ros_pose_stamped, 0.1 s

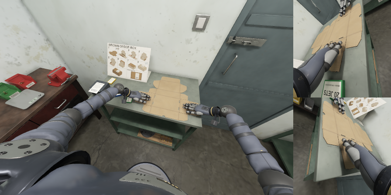R 568 -232 820, 4 6 -100, 51 85 7, 31, tips 56 104 74, 27 144 96, 4 156 99, -18 145 97, -40 121 88. L 576 214 819, 4 -6 -100, -49 87 -7, 31, tips 55 -104 74, 27 -144 96, 4 -155 97, -18 -146 97, -40 -121 88. Base. Head 15 50. Camera 123 20 1473, 62 17 -77, 26 -97 0
right_pose: {position: {x: 0.5684, y: -0.2325, z: 0.8200}, orientation: {x: 0.268, y: 0.963, z: 0.034, w: 0.013}}
right_gripper: {position: 0.0313}
right_thumb: {thumb_x: 0.0558, thumb_y: 0.1038, thumb_z: 0.0739}
right_index: {index_x: 0.0268, index_y: 0.1439, index_z: 0.0963}
right_middle: {middle_x: 0.0040, middle_y: 0.1562, middle_z: 0.0986}
right_ring: {ring_x: -0.0179, ring_y: 0.1454, ring_z: 0.0973}
right_little: {little_x: -0.0396, little_y: 0.1207, little_z: 0.0881}
left_pose: {position: {x: 0.5757, y: 0.2141, z: 0.8194}, orientation: {x: -0.252, y: 0.967, z: -0.032, w: 0.012}}
left_gripper: {position: 0.0309}
left_thumb: {thumb_x: 0.0551, thumb_y: -0.1037, thumb_z: 0.0741}
left_index: {index_x: 0.0268, index_y: -0.1443, index_z: 0.0959}
left_middle: {middle_x: 0.0037, middle_y: -0.1549, middle_z: 0.0971}
left_ring: {ring_x: -0.0181, ring_y: -0.1456, ring_z: 0.0966}
left_little: {little_x: -0.0396, little_y: -0.1210, little_z: 0.0878}
base: {forward: 0.0000, left: 0.0000, turn_left: 0.000}
head: {pan: 0.262, tilt: 0.873}

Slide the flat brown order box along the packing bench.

right_pose: {position: {x: 0.5266, y: -0.2355, z: 0.8168}, orientation: {x: 0.265, y: 0.964, z: 0.026, w: 0.007}}
right_gripper: {position: 0.0281}
right_index: {index_x: 0.0270, index_y: 0.1435, index_z: 0.0968}
right_middle: {middle_x: 0.0060, middle_y: 0.1492, middle_z: 0.1066}
right_ring: {ring_x: -0.0179, ring_y: 0.1444, ring_z: 0.0983}
right_little: {little_x: -0.0402, little_y: 0.1230, little_z: 0.0850}
left_pose: {position: {x: 0.5337, y: 0.2124, z: 0.8163}, orientation: {x: -0.249, y: 0.968, z: -0.024, w: 0.006}}
left_gripper: {position: 0.0290}
left_thumb: {thumb_x: 0.0557, thumb_y: -0.1038, thumb_z: 0.0736}
left_index: {index_x: 0.0270, index_y: -0.1435, index_z: 0.0968}
left_middle: {middle_x: 0.0067, middle_y: -0.1529, middle_z: 0.1001}
left_ring: {ring_x: -0.0173, ring_y: -0.1441, ring_z: 0.0979}
left_little: {little_x: -0.0402, little_y: -0.1229, little_z: 0.0850}
base: {forward: -0.0001, left: 0.0000, turn_left: 0.000}
